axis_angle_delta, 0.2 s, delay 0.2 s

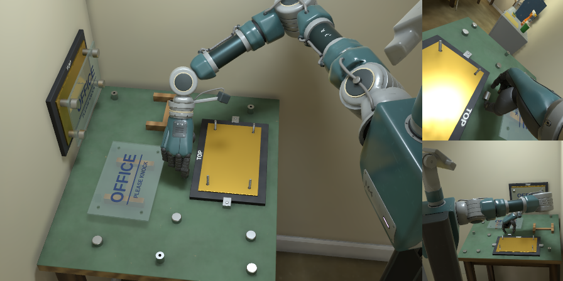R 402 -361 886, 0 0 -100, 30 95 0, 22, tips 15 21 125, 15 73 125, 6 44 74, -10 40 66, -22 39 60. Base. Camera 526 503 1919, -15 -67 -73, -98 20 1

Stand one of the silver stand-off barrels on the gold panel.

position: 0.1 0.1 -2.1; rotation: 0.19 -0.46 0.87 0.1; gripper: 1.0; thumb: 0.0 0.9 0.0; index: 0.0 -0.7 0.0; middle: 0.0 0.0 0.0; ring: 0.0 0.0 0.0; little: 0.0 0.0 0.0
base: 0.0 0.0 0.0
